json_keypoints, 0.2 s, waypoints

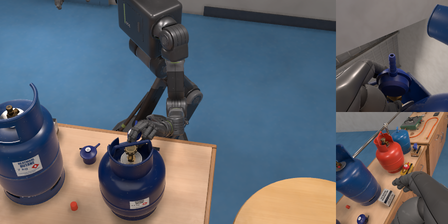R 330 -25 504, 27 75 -60, 87 -46 -18, 96, tips 15 -12 123, 21 106 124, 4 106 125, -13 107 122, -28 104 102. L 435 553 294, 95 29 -13, -19 17 -97, 24, tips 15 -27 124, 24 -66 125, 6 -66 125, -10 -42 56, -22 -42 51. Camera 948 1391 1621, -40 -51 -76, -80 59 3
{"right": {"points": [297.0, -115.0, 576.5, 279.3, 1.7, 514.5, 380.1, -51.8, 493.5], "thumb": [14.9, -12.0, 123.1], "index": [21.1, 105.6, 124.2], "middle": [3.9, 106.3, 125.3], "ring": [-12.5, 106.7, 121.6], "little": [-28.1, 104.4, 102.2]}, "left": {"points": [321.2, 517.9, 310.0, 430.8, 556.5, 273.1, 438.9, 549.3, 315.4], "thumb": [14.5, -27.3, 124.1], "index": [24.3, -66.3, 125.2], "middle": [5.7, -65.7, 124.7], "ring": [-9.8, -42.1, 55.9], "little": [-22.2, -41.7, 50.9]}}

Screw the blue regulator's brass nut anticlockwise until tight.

{"right": {"points": [297.0, -115.0, 576.4, 279.4, 1.7, 514.5, 380.1, -51.8, 493.6]}, "left": {"points": [321.1, 517.7, 311.9, 429.5, 557.3, 272.1, 439.1, 548.9, 315.5], "thumb": [14.4, -27.0, 123.9], "index": [24.2, -66.8, 125.1], "middle": [5.7, -67.3, 124.7], "ring": [-10.1, -42.1, 56.0], "little": [-22.1, -41.2, 51.3]}}
